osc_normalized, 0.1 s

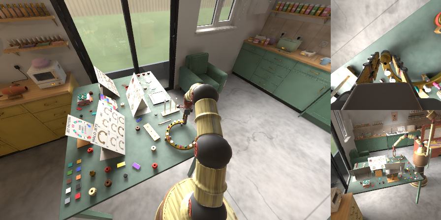R 639 -310 69, 0 0 -100, -86 52 0, 43. Base. Camera 54 154 950, 64 -28 -72, -41 -91 0

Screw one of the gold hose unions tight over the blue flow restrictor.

[0.003, 0.003, 0.001, -0.006, 0.002, 0.319, 0.35, 0.000, 0.000, 0.000]
